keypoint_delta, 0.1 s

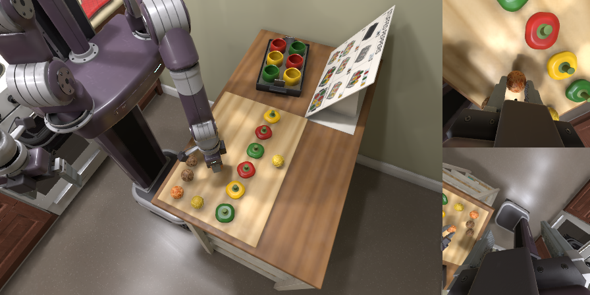R -418 530 215, 0 100 -1, -97 0 -26, 94. L -65 785 390, 7 100 2, 23 0 -97, 37. Base. Camera 846, -5 86 50, 100 6 0

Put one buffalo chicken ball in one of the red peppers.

R500500500500500500500500500 L513465519499500505501500496 B500500500
